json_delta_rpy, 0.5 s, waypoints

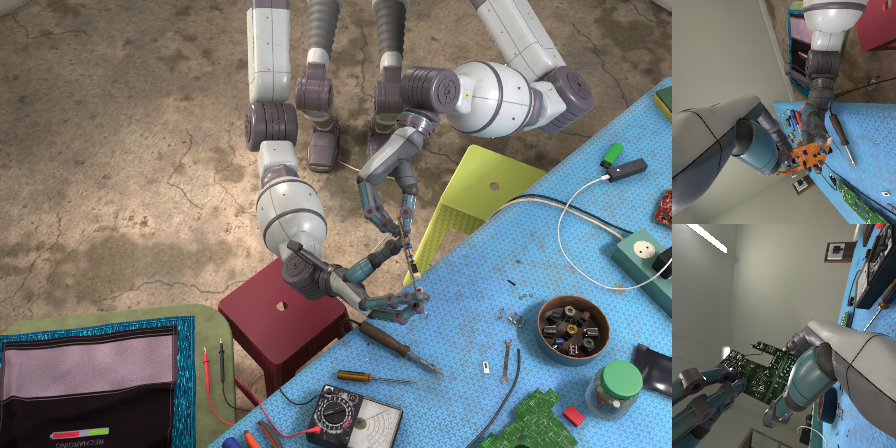R 989 133 151, -22 81 54, 97 21 8, 107, tips 22 -8 153, 30 124 155, 5 114 155. L 938 108 218, 87 29 -41, -23 95 19, 0, tips 21 -48 152, 28 -64 154, 5 -64 154. Camera 1746 44 1397, -56 -3 -83, -6 100 0

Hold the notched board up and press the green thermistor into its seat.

{"right": {"position": {"x": 0.0, "y": 0.1, "z": 0.3}, "rotation": {"roll": 0.0, "pitch": 0.0, "yaw": -0.1}, "grip": 1.00, "thumb": {"thumb_x": -0.5, "thumb_y": -6.1, "thumb_z": -1.9}, "index": {"index_x": 0.0, "index_y": 6.5, "index_z": -2.0}, "middle": {"middle_x": 0.5, "middle_y": 16.3, "middle_z": -0.8}}, "left": {"position": {"x": -0.3, "y": 0.0, "z": 0.2}, "rotation": {"roll": 0.0, "pitch": 0.0, "yaw": 0.1}, "thumb": {"thumb_x": 3.9, "thumb_y": -28.4, "thumb_z": -12.2}, "index": {"index_x": 0.4, "index_y": 18.8, "index_z": -8.5}, "middle": {"middle_x": 1.9, "middle_y": 8.9, "middle_z": -4.3}}}
